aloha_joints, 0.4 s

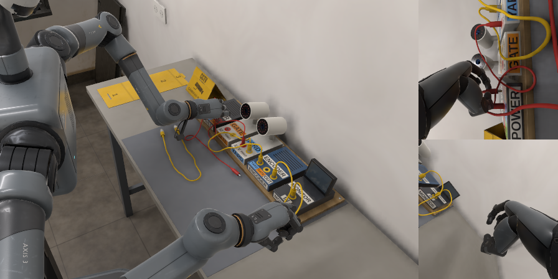R joints -16 81 -8 125 -3 -25 61, 560 -338 209, 57 -13 -81, 79 35 50, 13, tips 17 26 108, 26 66 109, 6 44 75, -13 40 67. L joints 52 70 -98 106 -29 -69 77, 600 300 77, 56 65 -51, -83 46 -32, 0, tips 16 -33 108, 24 -53 109, 6 -45 64, -14 -43 56. Torso joints 727. Base. Camera 251 -788 927, 21 73 -65, 97 -26 1
[0.904, 1.219, -1.717, 1.851, -0.506, -1.207, 1.348, 0.00, 0.016, -0.033, 0.108, 0.024, -0.053, 0.109, 0.006, -0.045, 0.064, -0.014, -0.043, 0.056, -0.283, 1.414, -0.140, 2.184, -0.058, -0.442, 1.067, 0.13, 0.017, 0.026, 0.108, 0.026, 0.066, 0.109, 0.006, 0.044, 0.075, -0.013, 0.040, 0.067, 0.727, 0.000, 0.000, 0.000]

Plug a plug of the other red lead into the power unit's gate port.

[0.901, 1.224, -1.707, 1.833, -0.492, -1.163, 1.372, 0.01, 0.018, -0.041, 0.104, 0.023, -0.045, 0.105, 0.006, -0.045, 0.064, -0.013, -0.043, 0.056, -0.284, 1.414, -0.140, 2.184, -0.058, -0.441, 1.067, 0.13, 0.017, 0.026, 0.108, 0.026, 0.067, 0.109, 0.006, 0.044, 0.075, -0.013, 0.040, 0.067, 0.727, 0.000, 0.000, 0.000]
